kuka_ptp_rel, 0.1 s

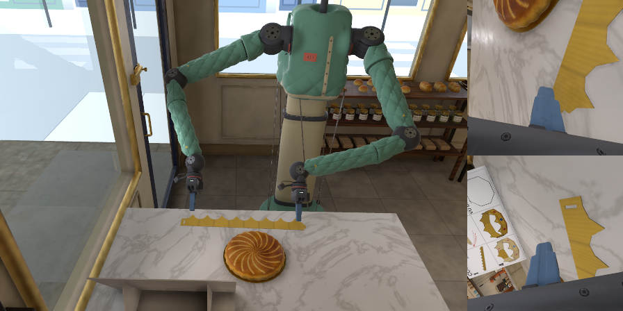R joints 42 66 -72 92 13 -22 -18, 830 -535 76, 80 7 -60, -60 2 -80, 0. L joints 56 19 -93 91 10 -74 5, 803 -74 46, 71 4 -70, -70 -10 -71, 0. Torso joints 927. Base. Camera 1921 -239 1083, -83 -9 -55, -12 99 1

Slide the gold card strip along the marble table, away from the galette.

R: PTP_REL {A1 0.96, A2 -0.51, A3 -1.47, A4 -1.16, A5 1.35, A6 0.10, A7 -1.91}
L: PTP_REL {A1 0.13, A2 -0.12, A3 -0.43, A4 -0.26, A5 -0.43, A6 0.12, A7 -0.51}
